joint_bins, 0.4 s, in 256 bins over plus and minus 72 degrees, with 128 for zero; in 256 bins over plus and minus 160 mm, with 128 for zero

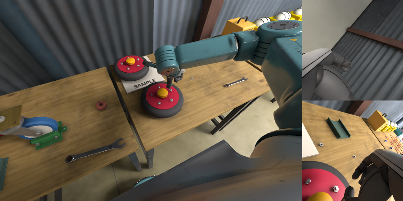R joints 91 50 -100 117 54 -105 134, 460 -298 104, 0 0 -100, 40 -92 0, 10, tips 17 29 106, 17 65 108, 6 43 74. L joints 32 99 21 133 34 -80 145, 434 438 631, 100 -9 2, -8 -96 -26, 96, tips 15 12 123, 21 -106 124, 4 -106 125. Torso joints 308. Base. Head -25 54. Camera 134 -31 534, 53 -25 -81, -42 -91 0

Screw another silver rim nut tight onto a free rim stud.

135 140 125 124 120 151 91 27 128 128 128 128 128 128 128 128 128 128 128 128 128 128 128 128 255 128 128 128 128 128 128 128 128 128 128 128 128 128 128 128
